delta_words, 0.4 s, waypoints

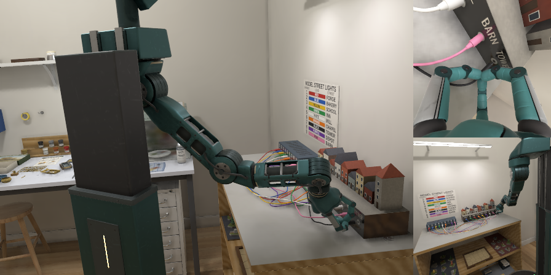R 399 533 950, 63 78 5, 46 -32 -83, 1, tips 0 -10 137, 5 3 134, -9 5 137. Base. Camera 572, -2 24 97, 100 7 0

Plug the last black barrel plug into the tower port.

R right 15 up 2 away 2 close 1t500508494i493496495m511494492 B500500500
